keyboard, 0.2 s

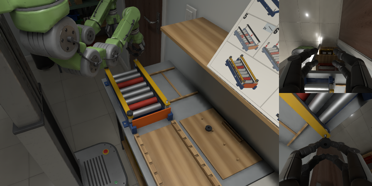R -45 660 1077, 6 98 20, -95 0 30, 23, tips 18 -19 146, 18 20 146, -18 6 142, -18 -6 142. L -192 649 1276, 0 100 0, 92 0 39, 39, tips 18 28 146, 18 -28 147, -18 -28 147, -18 27 147. Base. Camera 799, -3 68 73, 100 5 0

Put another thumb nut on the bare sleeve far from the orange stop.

R> a1 f7 s4 x15
